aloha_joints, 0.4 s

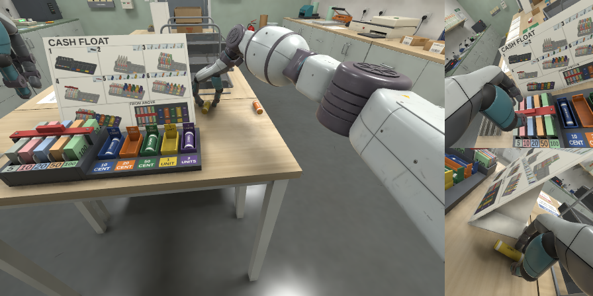R joints 126 15 -83 38 117 -71 -58, 1002 -38 21, 1 4 -100, 24 97 4, 34, tips 22 31 153, 30 85 155, 5 85 154. L joints 152 66 -90 116 75 -93 66, 704 342 223, 0 0 -100, -94 -34 0, 30, tips 21 -33 154, 30 -83 155, 6 -83 155. Torso joints 268. Base. Head -7 39. Camera 266 -10 368, 78 -9 -62, -12 -99 0
[2.660, 1.157, -1.579, 2.021, 1.308, -1.615, 1.158, 0.25, 0.021, -0.033, 0.154, 0.030, -0.083, 0.155, 0.006, -0.083, 0.155, 2.199, 0.261, -1.445, 0.658, 2.041, -1.241, -1.020, 0.28, 0.022, 0.031, 0.153, 0.030, 0.085, 0.155, 0.005, 0.085, 0.154, 0.268, 0.000, 0.000, 0.000, -0.120, 0.673]

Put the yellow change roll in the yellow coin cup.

[2.660, 1.156, -1.579, 2.020, 1.308, -1.615, 1.157, 0.25, 0.021, -0.032, 0.153, 0.030, -0.083, 0.155, 0.006, -0.083, 0.154, 2.197, 0.260, -1.444, 0.656, 2.042, -1.239, -1.021, 0.17, 0.022, 0.036, 0.153, 0.030, 0.077, 0.155, 0.005, 0.077, 0.154, 0.268, 0.000, 0.000, 0.000, -0.120, 0.673]
